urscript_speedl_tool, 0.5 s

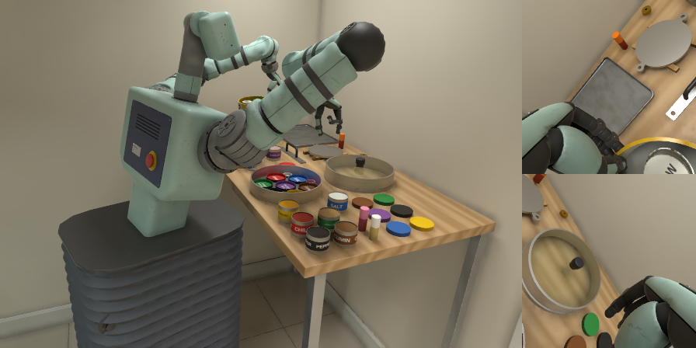R 202 308 1073, 8 98 -20, 92 0 39, 28, tips 12 11 105, 12 67 105, 6 36 62. L 47 326 1539, -36 93 -8, -85 -36 -38, 0, tips 13 -33 104, 20 -44 105, 6 -45 105. Base. Camera 503, 1 38 92, 100 -3 0

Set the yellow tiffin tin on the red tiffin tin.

speedl(in_tool([0.000, 0.000, 0.000, 0.00, 0.00, 0.00]), a=5) # right
rq_move(164) # right
set_thumb([0.000, 0.000, 0.000]) # right
set_index([0.000, 0.000, 0.000]) # right
set_middle([0.000, 0.000, 0.000]) # right
speedl(in_tool([0.113, 0.113, -0.084, 0.00, 0.00, 0.01]), a=5) # left
rq_move(255) # left
set_thumb([0.000, 0.000, 0.000]) # left
set_index([0.000, 0.000, 0.000]) # left
set_middle([0.000, 0.000, 0.000]) # left
set_base([0.000, 0.000, 0.000])
